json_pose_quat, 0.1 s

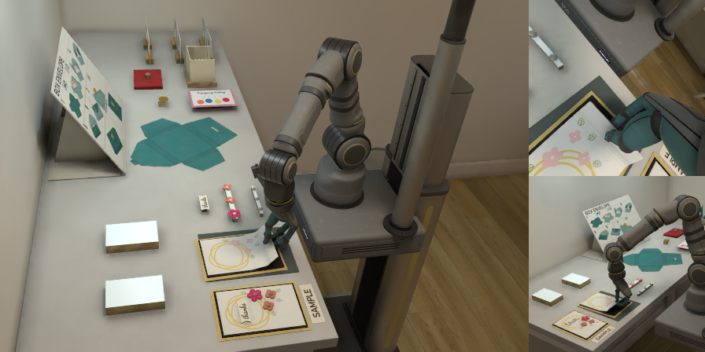R 309 232 31, 48 3 -88, -87 -4 -48, 0, tips 13 34 103, 18 41 105, 4 42 104. Base. Camera 587 1155 900, -22 -79 -58, -97 21 7
{"arm": {"position": [0.309, 0.232, 0.031], "rotation": [0.182, -0.701, 0.668, -0.171], "gripper": 0.000, "thumb": [0.013, 0.034, 0.103], "index": [0.018, 0.041, 0.105], "middle": [0.004, 0.042, 0.104]}, "base": [0.000, 0.000, 0.000]}

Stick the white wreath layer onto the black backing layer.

{"arm": {"position": [0.310, 0.231, 0.029], "rotation": [0.154, -0.708, 0.673, -0.150], "thumb": [0.018, 0.067, 0.083], "index": [0.015, 0.017, 0.090], "middle": [0.004, 0.031, 0.097]}}
